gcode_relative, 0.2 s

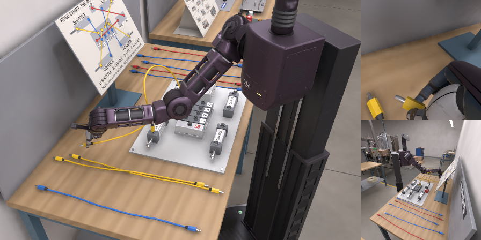R 591 -334 917, 34 0 -94, -30 -95 -10, 2, tips 13 30 105, 13 51 106, 5 38 52, -9 36 47, -18 35 43. Base. Camera 725 696 1839, -35 -69 -64, -89 46 -1

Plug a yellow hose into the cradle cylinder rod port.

G91 G1 X0.0 Y0.0 Z0.0 A0.0 B0.0 C0.0 S0.3
